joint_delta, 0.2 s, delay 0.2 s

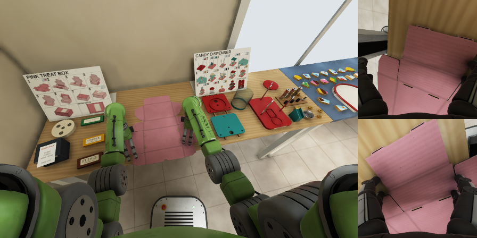R joints -17 2 54 40 41 -120 -110, 526 -64 860, -3 -1 -100, -97 22 3, 126, tips 18 -83 141, 18 83 141, -18 83 141, -18 -84 141. L joints 14 -19 76 36 52 -138 -117, 424 282 872, -24 -5 -97, 88 40 -24, 126, tips 18 100 127, 18 -101 130, -18 -101 130, -18 102 129. Torso joints 766. Base. Head 0 55. Camera 105 1 1602, 57 0 -82, 0 -100 0

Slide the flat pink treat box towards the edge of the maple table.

R501347591584525459523500t500504503i500491504m500491504r500511505 L496339578582509490511500t500501499i500499499m500499499r500502499 B500500500
